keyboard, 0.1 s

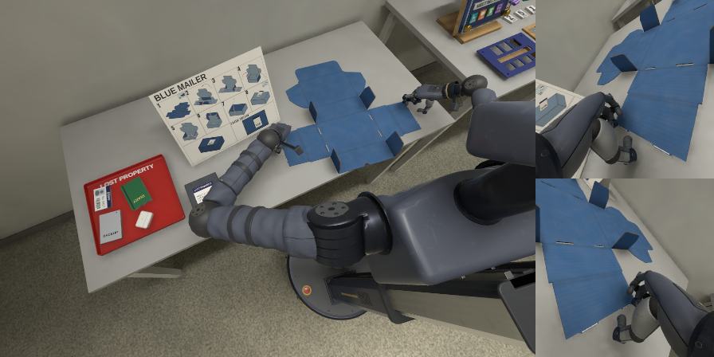R 616 858 681, -6 100 4, -84 -7 54, 26, tips 16 18 107, 17 75 107, 6 44 75, -10 40 66, -22 39 59. L 58 858 511, 3 100 7, -40 7 -92, 25, tips 16 -19 106, 16 -75 107, 6 -44 74, -10 -40 66, -21 -39 60. Base. Camera 880, -1 92 38, 100 1 0

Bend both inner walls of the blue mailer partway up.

R> a1 f7 L> f7
